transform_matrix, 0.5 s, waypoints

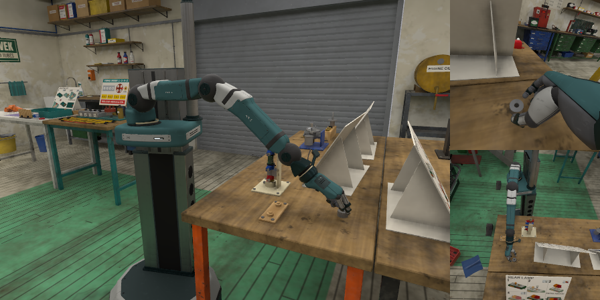R 249 768 33, -33 41 -85, 78 62 0, 27, tips 15 18 125, 15 76 126, 6 43 74. Base. Camera 1189 609 471, -94 -22 -26, -22 98 -2
matrix: -0.530 0.781 -0.330 0.249 0.665 0.625 0.409 0.768 0.525 -0.003 -0.851 0.033; gripper: 0.027; thumb: 0.015 0.018 0.125; index: 0.015 0.076 0.126; middle: 0.006 0.043 0.074
base: 0.000 0.000 0.000

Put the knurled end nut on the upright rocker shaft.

matrix: -0.535 0.776 -0.334 0.244 0.661 0.630 0.407 0.777 0.527 -0.003 -0.850 0.016; thumb: 0.015 0.017 0.125
